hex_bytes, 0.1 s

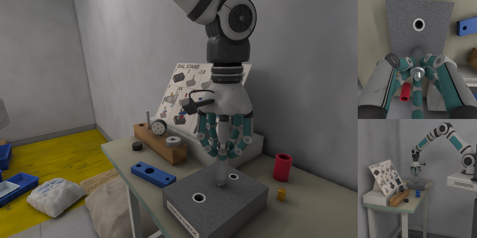R 92 196 358, 1 100 0, 25 0 97, 22, tips 0 -19 146, 18 -6 147, 11 16 147, -11 16 146, -18 -6 147. Camera 342, -1 32 95, 100 2 0

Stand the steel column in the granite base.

8008008007FF802A78F4C8008008008008008008008008008008008007F37FE809
